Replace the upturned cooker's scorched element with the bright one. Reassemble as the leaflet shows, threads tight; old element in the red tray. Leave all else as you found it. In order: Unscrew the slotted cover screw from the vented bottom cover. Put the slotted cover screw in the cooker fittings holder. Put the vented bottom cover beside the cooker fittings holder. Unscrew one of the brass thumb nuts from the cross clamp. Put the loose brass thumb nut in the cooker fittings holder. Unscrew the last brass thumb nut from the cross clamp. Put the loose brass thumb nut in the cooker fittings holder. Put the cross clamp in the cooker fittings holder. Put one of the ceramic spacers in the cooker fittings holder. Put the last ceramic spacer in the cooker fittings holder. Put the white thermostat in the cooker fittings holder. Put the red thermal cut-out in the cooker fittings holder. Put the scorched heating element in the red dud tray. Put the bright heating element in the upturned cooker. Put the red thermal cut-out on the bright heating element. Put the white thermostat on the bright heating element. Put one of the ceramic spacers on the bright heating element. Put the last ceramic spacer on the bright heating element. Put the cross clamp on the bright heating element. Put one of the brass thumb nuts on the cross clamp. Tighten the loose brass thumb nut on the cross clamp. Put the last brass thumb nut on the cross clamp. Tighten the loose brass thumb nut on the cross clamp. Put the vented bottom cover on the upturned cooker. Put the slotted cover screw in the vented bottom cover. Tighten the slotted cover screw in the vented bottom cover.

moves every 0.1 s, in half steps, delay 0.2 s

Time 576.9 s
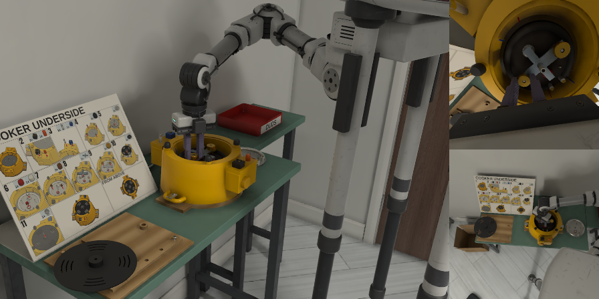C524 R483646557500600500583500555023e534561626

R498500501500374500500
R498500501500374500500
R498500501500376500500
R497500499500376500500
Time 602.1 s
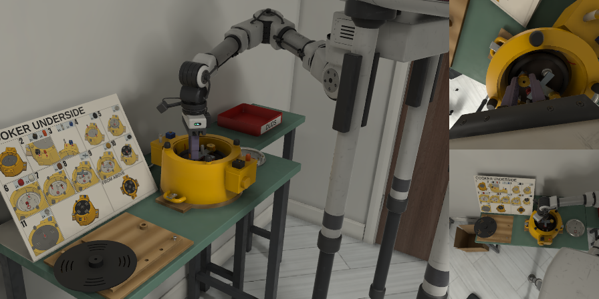C524 R483645557501600500454500589023e534565628

R498500501498376501500
R498500501498376501500
R498500501498376501500
R497500499500376500500
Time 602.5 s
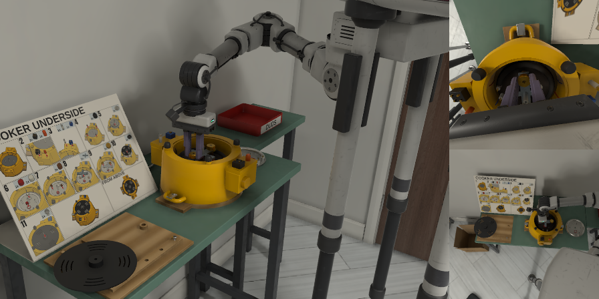C524 R483645557500600500405500531023e534567628

R498500501500378500500
R498500501500378500500
R498498501500376500500
R498498501500376500500
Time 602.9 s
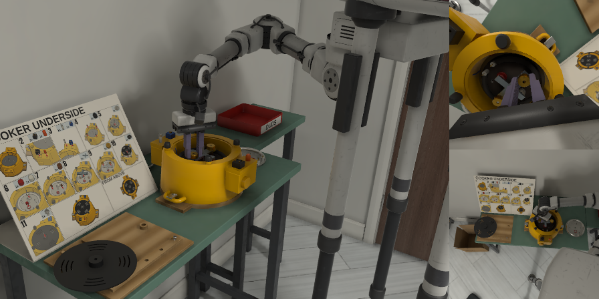C524 R483645557500600500416500446023e534569629

R497498499500378500500
R497498499500378500500
R498498501500376500500
R498498501500384500500
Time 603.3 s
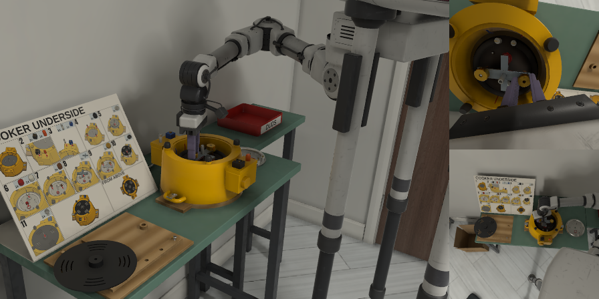C524 R482645557500600500500500400023e534571629

R498498501500426500500
hold
hold
R500498500499500503500
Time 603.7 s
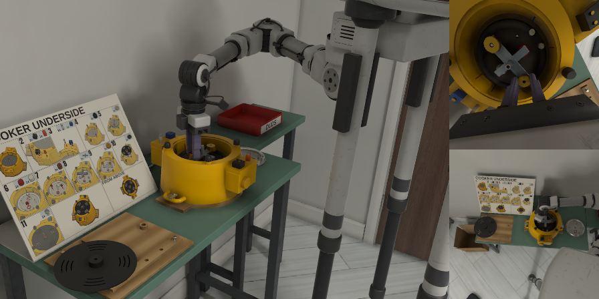C524 R482644557501600500552500415023e534572629

hold
hold
R497476495502506499500
R494452485502516499500
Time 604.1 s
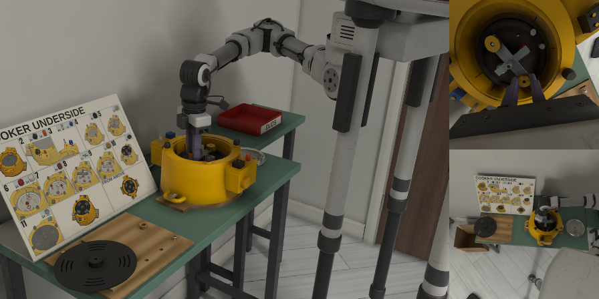C524 R482644557500600500553500415023e535572630

R485448456500544500500
R477462426500576500500
R469482407500598500500
R465498400498606501500
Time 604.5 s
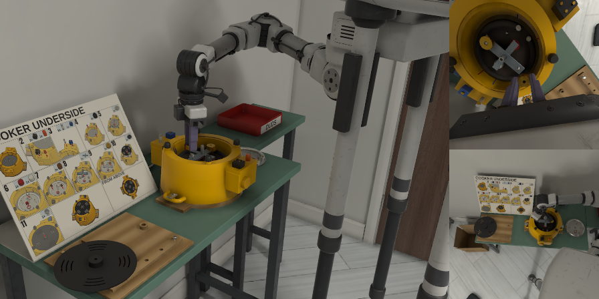C524 R480636551500600500532500405023e532568627

R467510399498608501500
R467514399498608501500
R466516398498608501500
R464516399500610500500
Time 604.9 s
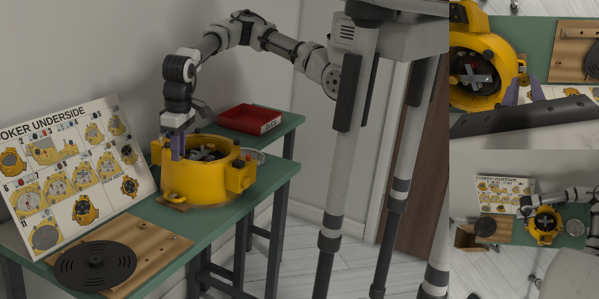C524 R473636530500600500458500409023e516564612

R464514399500610500500
R464516399498608501500
R465524400498608501500
R466536402498608501500
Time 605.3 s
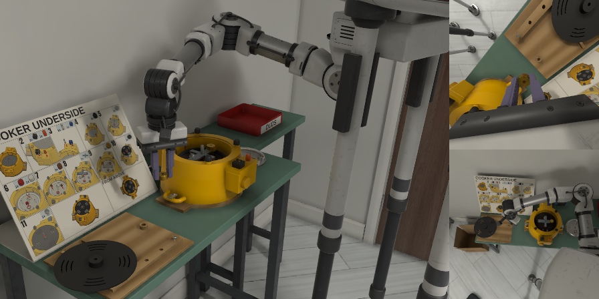C524 R465640507501600500403501475023e500564587

R468560410498596501500
R474584425500580500500
R482600451500554500500
R488602475499532503500
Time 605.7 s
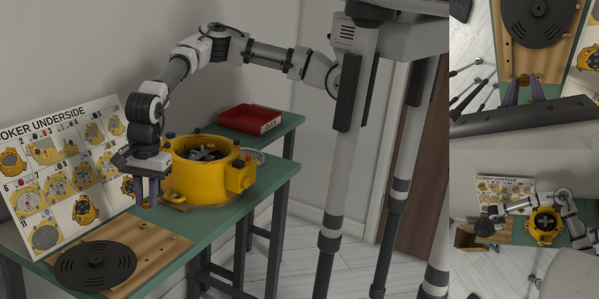C524 R459650490501600500407501536023e494567572

R493582492499514503500
R497556499
R500534500
R501522502
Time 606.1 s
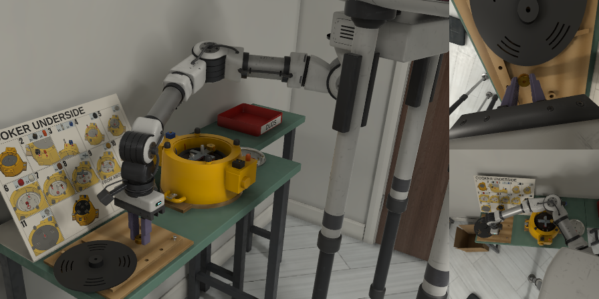C524 R457669484500600500416500555023e492580562

R501512502
hold
R500500500
hold
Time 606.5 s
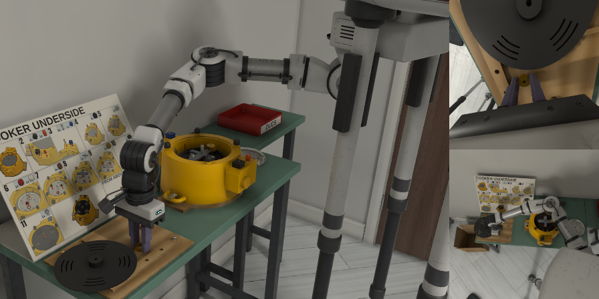C524 R457672484500600500416500555023e491581561

hold
R500502500
hold
hold
R500502500500500500510
R500502500500500500508
hold
R500502500
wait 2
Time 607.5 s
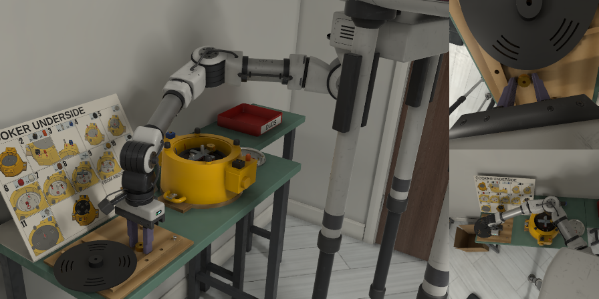C524 R457673484500600500416500555031e491581561

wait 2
R500476500
R501448502500502500500
R505418509500508500500
R510400522500518500500
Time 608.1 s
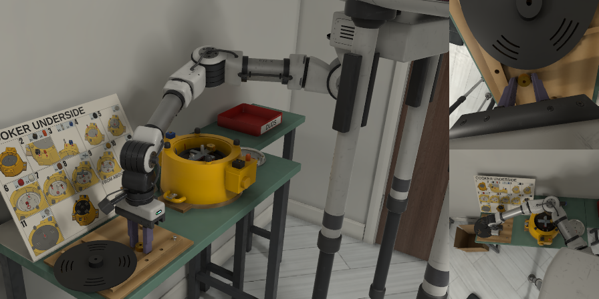C524 R457670484500600500416500555031e492579562

R520394548499540498500
R530406575501562497500
R540432599501580497500
R547458613502594499500
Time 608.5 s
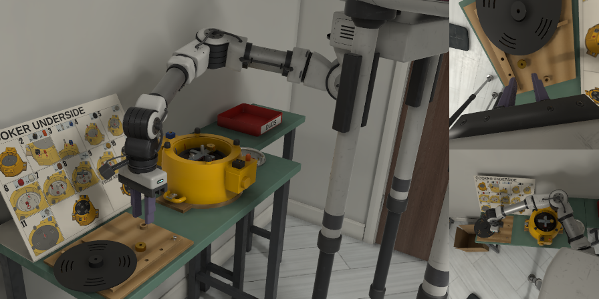C524 R460649492500600500430500571031e495565574

R551476623502602499500e559456609
R551484625501604497500e564484615
R550486626499606498500e572506620
R550486626499606498500e582508614
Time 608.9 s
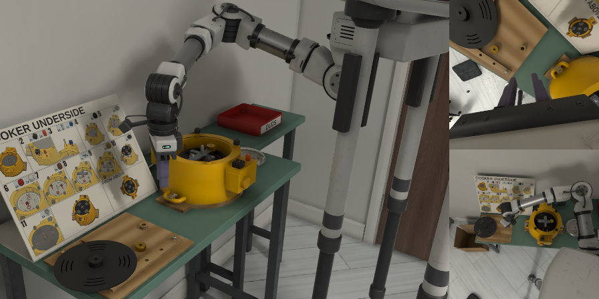C524 R468640512499600500480500598031e504556590

R550486626501606497500e592498602
R551488625501604497500e600506597
R551488623501604497500e609500588
R551488623501604497500e616484572
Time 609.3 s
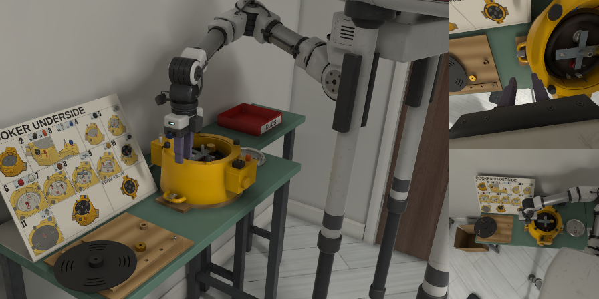C524 R478637538500600500554501584031e521556614

R548494618502600499500e615504566
R543504606502590499500e607520557
R530520577500566500500e575520536
R517528548502540499500
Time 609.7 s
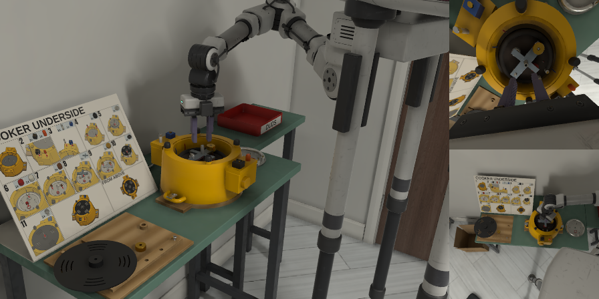C524 R490634566500600500598500517031e551557634

R509520520502518499500
hold
hold
hold
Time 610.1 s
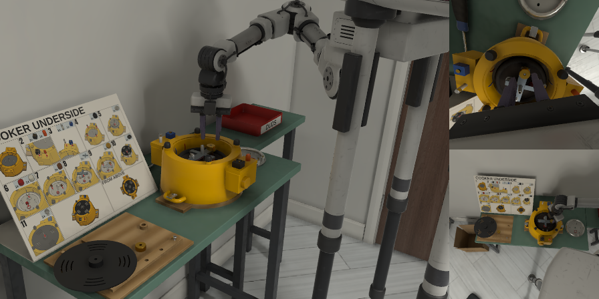C524 R494639575500600500600500491031e556558636

hold
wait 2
R500516500500514500500
R500530500500526500500
R500536500499522498500
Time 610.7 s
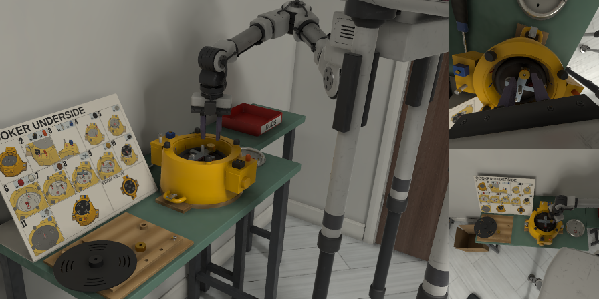C524 R494640575500600500599500488031e556559636

R500530500500510500469
R500518500
R500506500
hold
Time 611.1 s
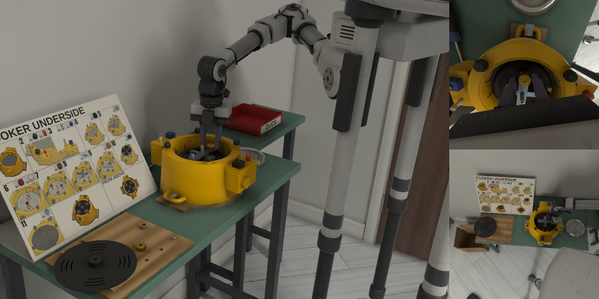C524 R494646574500600500598500478024e554561636

R498502501498492501500
R498502501498450501500
R498502501500404500500
R498502501500380500500
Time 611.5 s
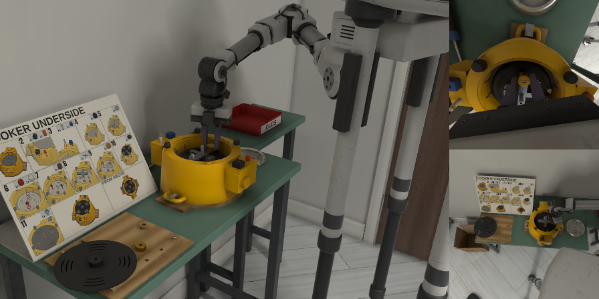C524 R494646574500600500599500483023e554561636

R498502501500376500500
R498502501500376500500
R498502501500376500500
R498502501500374500500
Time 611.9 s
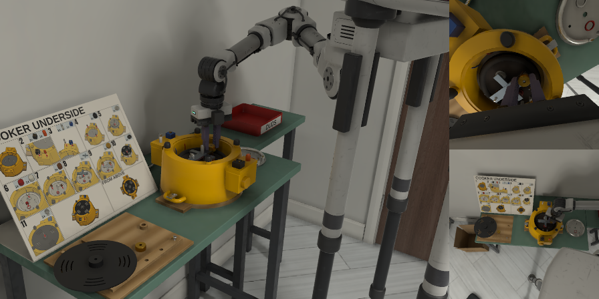C524 R494646574500600500579500562023e555563637

R498502501500374500500
R498502501498376501500
R498502501498376501500
R498502501500376500500
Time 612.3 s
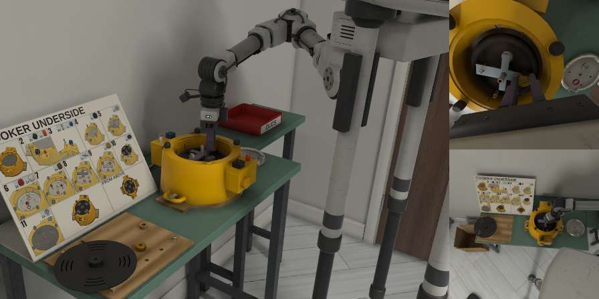C524 R494646575500600500490500600023e555565637

R498502501500374500500
R498502501500374500500
R498502501500376500500
R498502501500376500500
